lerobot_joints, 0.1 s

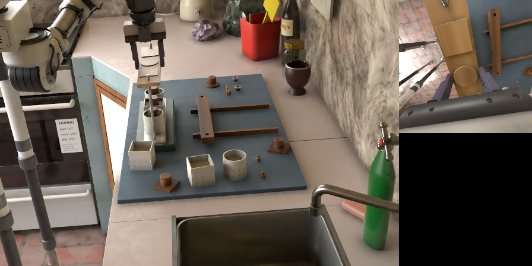R joints -75 106 59 128 -121 -101 29, 558 29 217, 3 0 -100, 100 -1 3, 59. Torso joints 669. Base. Camera 641 -1421 767, 3 88 -48, 100 -6 -6
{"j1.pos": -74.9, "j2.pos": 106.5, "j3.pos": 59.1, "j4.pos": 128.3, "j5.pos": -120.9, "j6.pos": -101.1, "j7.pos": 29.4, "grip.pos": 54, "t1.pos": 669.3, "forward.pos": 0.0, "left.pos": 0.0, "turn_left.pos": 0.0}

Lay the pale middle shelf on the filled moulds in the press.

{"j1.pos": -74.8, "j2.pos": 106.3, "j3.pos": 59.7, "j4.pos": 128.4, "j5.pos": -120.8, "j6.pos": -101.1, "j7.pos": 29.3, "grip.pos": 45, "t1.pos": 669.3, "forward.pos": -0.1, "left.pos": 0.0, "turn_left.pos": 0.0}
